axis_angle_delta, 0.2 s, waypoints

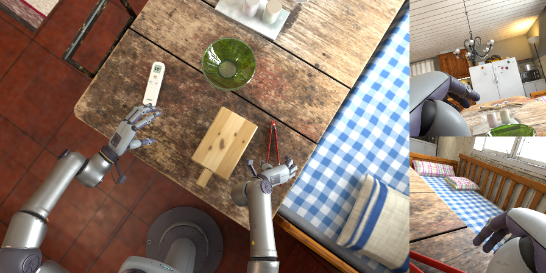R 727 -97 846, 40 5 -91, 51 -84 18, 75, tips 17 6 137, 27 97 138, 5 98 138, -16 98 134. L 616 356 1001, 65 -42 -63, -74 -14 -66, 106, tips 17 13 136, 28 -115 137, 5 -116 138, -18 -116 134. Camera 608 138 1847, 7 6 -100, 48 -88 -1

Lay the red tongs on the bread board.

right position: 0.1 -0.1 -0.7; rotation: 0.76 0.34 -0.55 4.4; gripper: 7.5; thumb: 0.0 -0.1 0.0; index: 0.0 0.0 0.0; middle: 0.0 0.0 0.0; ring: 0.0 0.0 0.0
left position: 0.0 0.0 0.0; gripper: 10.6; thumb: 0.1 0.0 0.0; middle: 0.0 0.0 0.0
